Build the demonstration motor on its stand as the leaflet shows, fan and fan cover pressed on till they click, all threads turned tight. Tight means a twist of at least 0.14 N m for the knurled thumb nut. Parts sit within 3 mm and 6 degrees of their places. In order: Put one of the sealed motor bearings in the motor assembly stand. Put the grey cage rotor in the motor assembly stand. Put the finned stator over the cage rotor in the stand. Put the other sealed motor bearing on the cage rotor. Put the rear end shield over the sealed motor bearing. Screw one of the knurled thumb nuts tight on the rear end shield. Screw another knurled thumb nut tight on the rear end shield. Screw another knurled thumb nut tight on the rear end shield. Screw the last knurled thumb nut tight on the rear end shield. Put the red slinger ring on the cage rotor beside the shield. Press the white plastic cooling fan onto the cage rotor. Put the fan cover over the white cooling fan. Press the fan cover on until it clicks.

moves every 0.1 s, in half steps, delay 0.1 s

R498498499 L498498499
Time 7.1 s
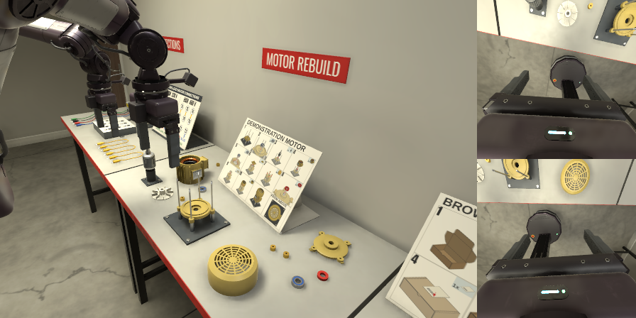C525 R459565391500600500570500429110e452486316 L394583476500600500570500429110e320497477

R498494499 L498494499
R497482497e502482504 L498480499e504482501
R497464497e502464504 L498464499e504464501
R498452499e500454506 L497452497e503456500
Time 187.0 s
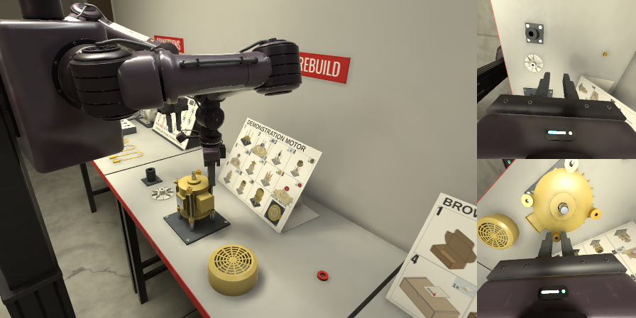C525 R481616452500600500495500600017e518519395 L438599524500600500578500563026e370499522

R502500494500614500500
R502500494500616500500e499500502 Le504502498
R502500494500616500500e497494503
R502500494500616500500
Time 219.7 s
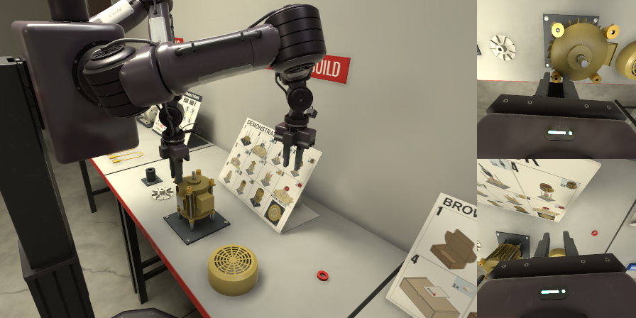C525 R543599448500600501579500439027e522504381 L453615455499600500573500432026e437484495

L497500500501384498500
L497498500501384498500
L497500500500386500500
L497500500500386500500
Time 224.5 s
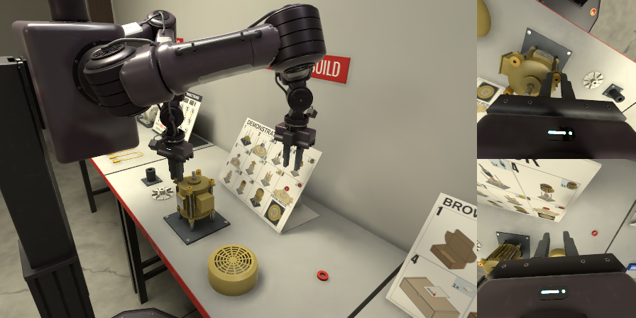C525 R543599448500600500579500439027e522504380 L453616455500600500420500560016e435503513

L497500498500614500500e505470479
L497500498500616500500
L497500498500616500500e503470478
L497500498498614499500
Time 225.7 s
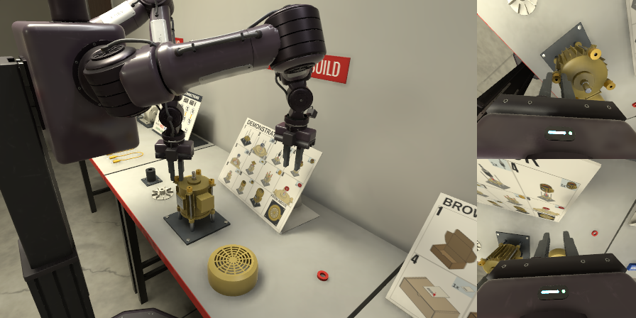C525 R543599448500600500579500439027e522505380 L453616455500600500599500484016e437484495

L497500498499614502500e500502503
L497500498499606502510
L497500498500566500500
L497500498500522500500
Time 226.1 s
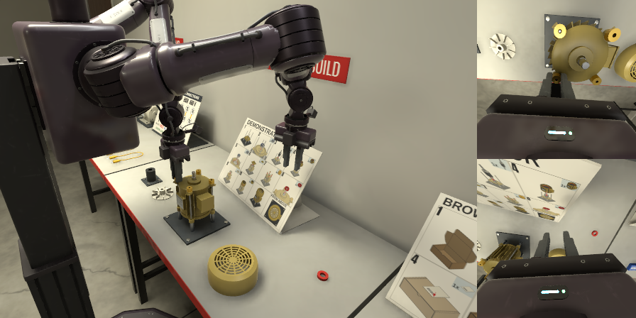C525 R543599448500600500579500439027e522505380 L453616455500600500552500415016e437483493

hold
hold
hold
L498498503500492500500
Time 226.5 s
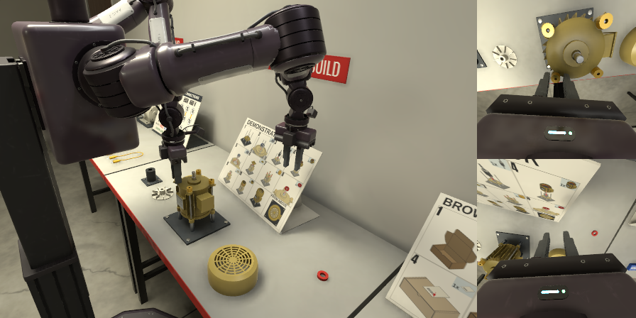C525 R543599448500600501579500439027e522505380 L453616455500600500544500410026e437483492

L496498502500452500500
L497500500500406500500
L497500500501388498500
L497498500501386498500
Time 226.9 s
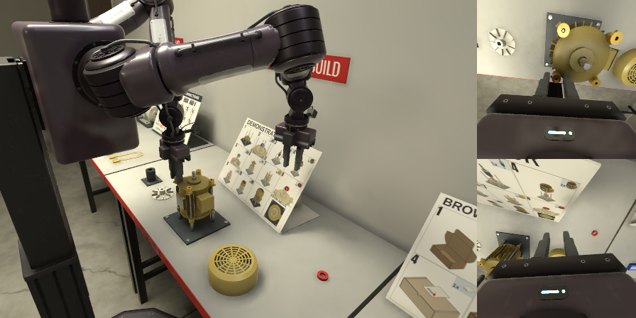C525 R543599448500600501579500439027e522505381 L453616455499600500573500432026e437485496

L497498500500384500500e498526530
L497500500500384500500
L497500500501386498500
L497498500501386498500
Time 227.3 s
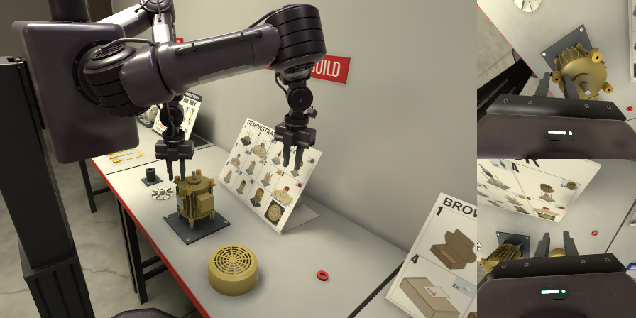C525 R543599448500600500579500439027e522504381 L453616455499600500599501514026e437491503

L496498499500384500500
L497500498500384500500e497528522
L497500500500386500500
L497500500501386498500
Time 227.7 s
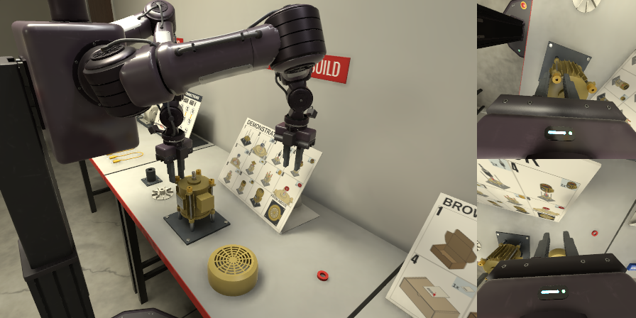C525 R543599448500600500579500439027e522505380 L453616455500600500552500585026e436498509

L497500500501384498500
L497500500500384500500e496528517
L498498499500384500500
L498498499500386500500
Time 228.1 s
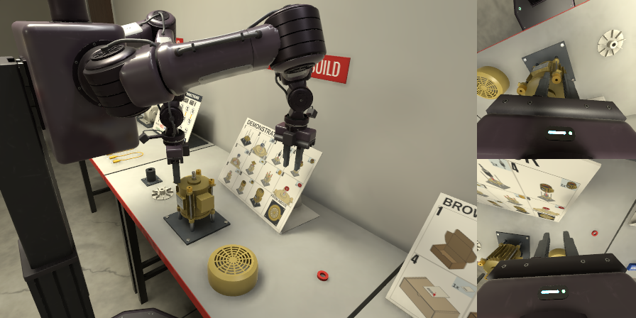C525 R543599448500600501579500439027e522504380 L453616455500600500467500594026e435505514

L497500500500386500500
L496500502500386500500e494526513
L496500499500384500500
L497498498501384498500
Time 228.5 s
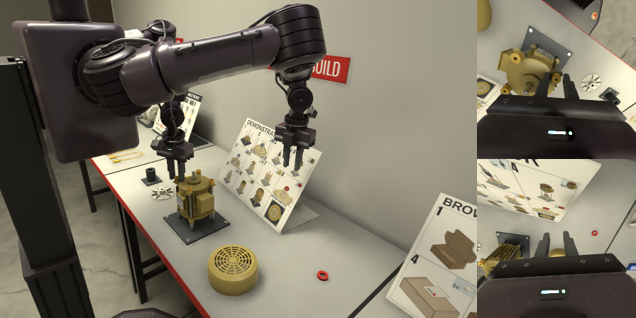C525 R543599448500600500579500439027e522504380 L453616455500600500406500535026e434511517

L496498499502384501500
L497500500500386500500e493524510
L497500500500386500500e498498503
L497498500500384500500e501494496
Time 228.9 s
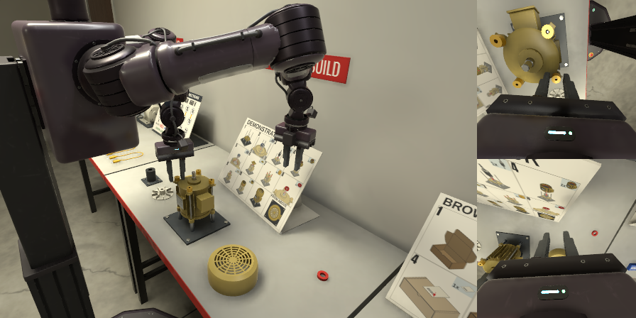C525 R543599448500600500579500439027e522504380 L453616455500600500420500440026e433517519

L498498499500384500500
L496500499500394500500
L497498500500434500500
L497500500500476500500
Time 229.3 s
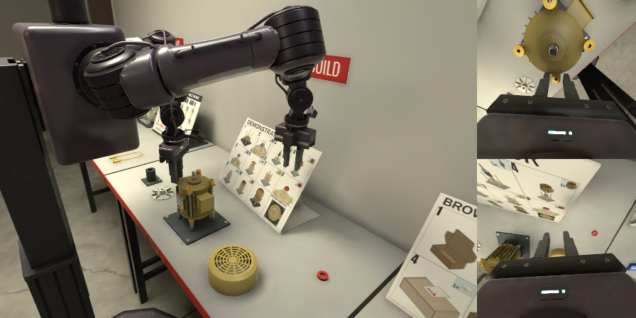C525 R543599448500600501579500439027e522505380 L453616455500600500482500402026e432520520

Le501494498
hold
hold
hold
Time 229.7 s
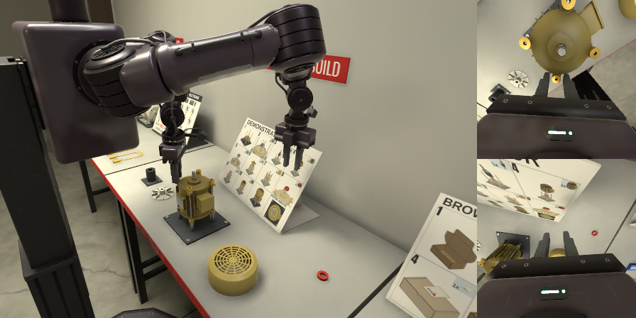C525 R543599448500600500579500439027e522504380 L453616455500600500493500400026e432520520

hold
hold
L494498501
hold
hold
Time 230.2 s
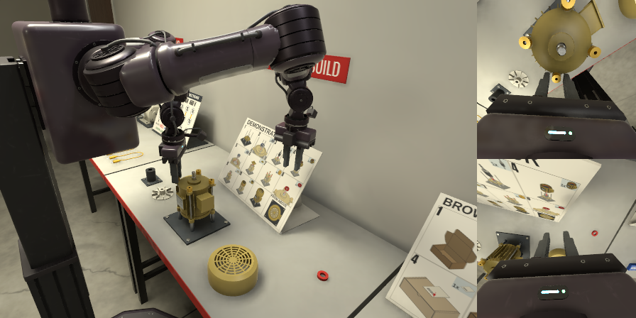C525 R543599448500600500579500439027e522505380 L452616455500600500493500400026e432520520

hold
L498498499
L500498500501500498473
hold
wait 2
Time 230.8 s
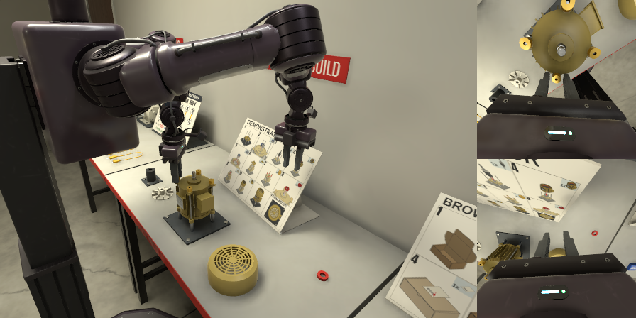C525 R543599448500600500579500439027e522505380 L453616455500600501493501400026e432519519

hold
hold
L497500498498508499500
L497500498500550500500
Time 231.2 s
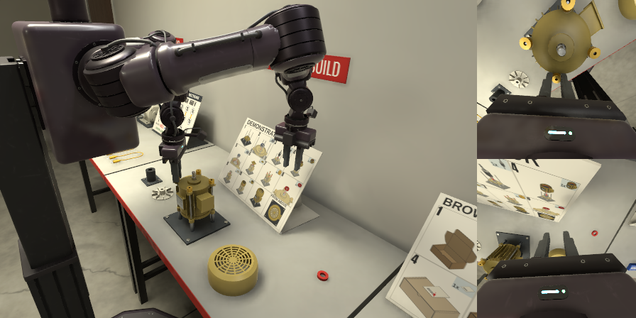C525 R543599448500600500579500439027e522505380 L453616455500600501493501400016e432519519

L497500498500594500500
L497500498500612500500e502474497
L496500499500614500500
L497500500500614500500e503470492
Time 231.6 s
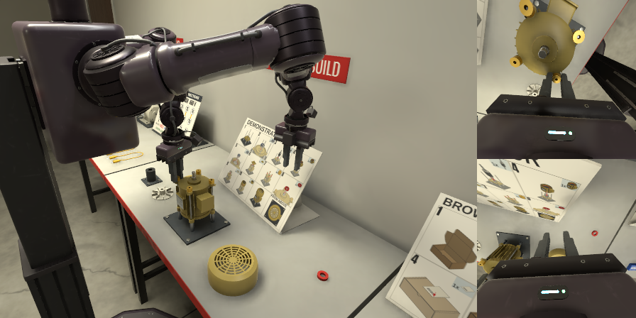C525 R543599448500600500579500439027e522504380 L453616455500600500438501421016e433516518

L497500500500616500500
L497500500500616500500
L497500500500614500500e504472488
L497500500502614501500
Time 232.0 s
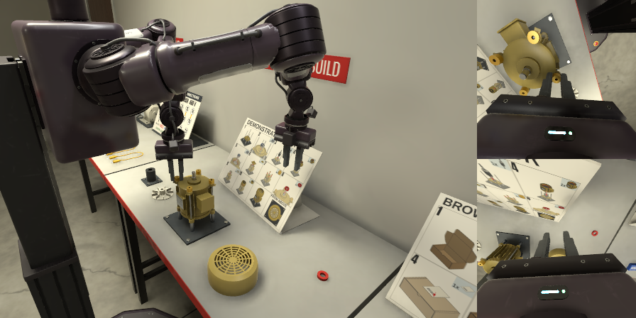C525 R543599448500600500579500439027e522504381 L453616455500600500400500498016e434510517

L497500500502616501500
L498500499500616500500e504470483
L498500499500616500500
L498500499500616500500
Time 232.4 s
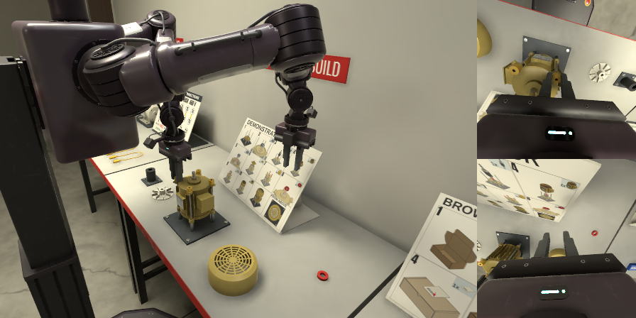C525 R543599448500600500579500439027e522504381 L453616455500600500435500576016e435503513

L498500499500614500500e505470479
L498500499500614500500
L498500499500616500500
L498500499500616500500e503470475
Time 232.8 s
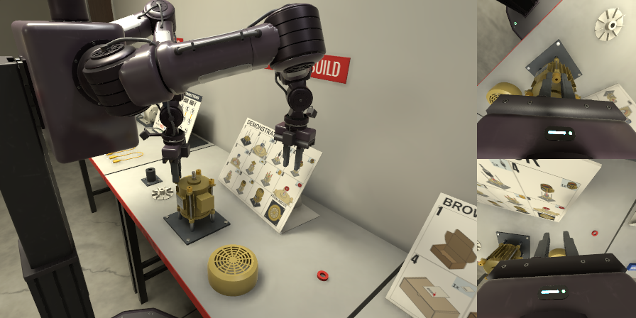C525 R543599448500600500579500439027e522504381 L453616455500600500518500598016e436496508

L498500499500614500500
L498500499500614500500
L497500498500616500500e502472470
L497500498500616500500
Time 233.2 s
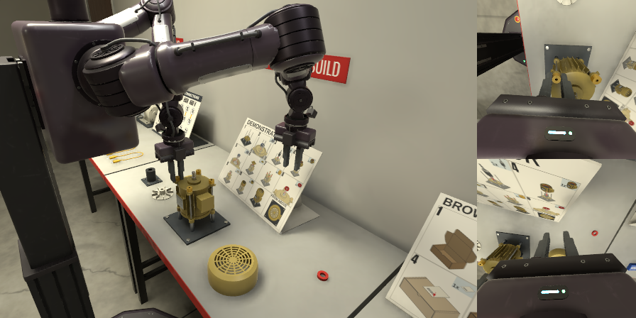C525 R543599448500600500579500439027e522504381 L453616455500600500587500549016e437490502

L497500498500616500500
L497500498500616500500
L497500498500616500500e501492488
L497500498500616500500
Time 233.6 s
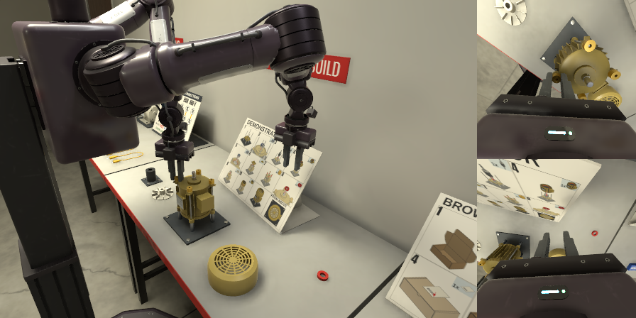C525 R543599448500600500579500439027e522505380 L453616455500600500593500463016e437484495

L497502498500606500510
L497500498500566500500
hold
hold
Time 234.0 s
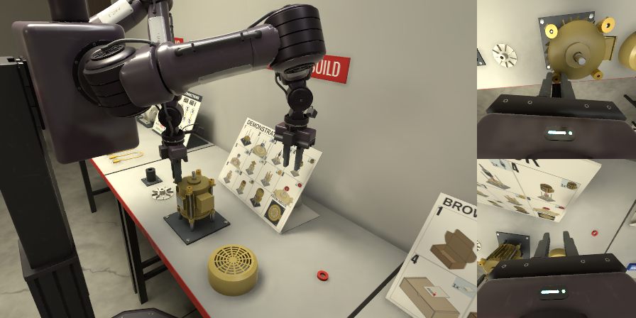C525 R543599448500600500579500439027e522505380 L453616455501600500545500411017e437482491

L498500503500492500500
L498500503500452500500
L497500500500410500500
L497500500500392500500
